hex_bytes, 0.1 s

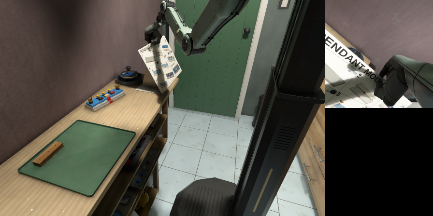R -58 338 1323, 13 97 22, -88 1 48, 0, tips 22 48 128, 24 69 130, 8 54 76, -13 51 67. Base. Camera 585, -1 54 84, 100 2 0

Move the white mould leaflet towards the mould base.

7DD7747C3800800800FF5800800800800800800800800800800800800800800800
